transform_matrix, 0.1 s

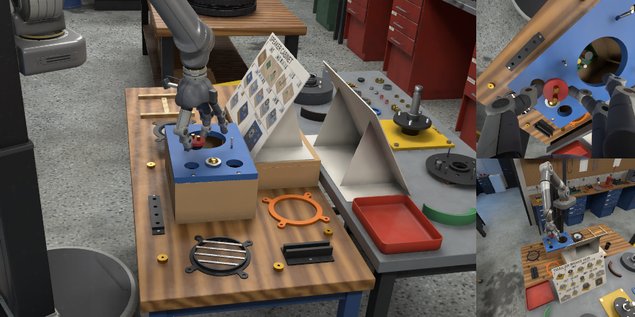R 278 -470 1004, 4 1 -100, 93 35 4, 44, tips 0 -35 175, 30 95 176, 0 32 178, -30 95 176. Base. Camera -520 -1633 1694, 56 68 -47, 79 -61 5
matrix: -0.353 0.935 0.039 0.278 0.936 0.352 0.014 -0.470 -0.001 0.041 -0.999 1.004; gripper: 0.044; thumb: 0.000 -0.035 0.175; index: 0.030 0.095 0.176; middle: 0.000 0.032 0.178; ring: -0.030 0.095 0.176
base: 0.000 0.000 0.000

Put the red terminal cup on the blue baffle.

matrix: -0.271 0.962 0.033 0.253 0.963 0.271 0.007 -0.492 -0.002 0.034 -0.999 0.991; gripper: 0.029; thumb: 0.000 -0.021 0.172; middle: 0.000 0.011 0.171
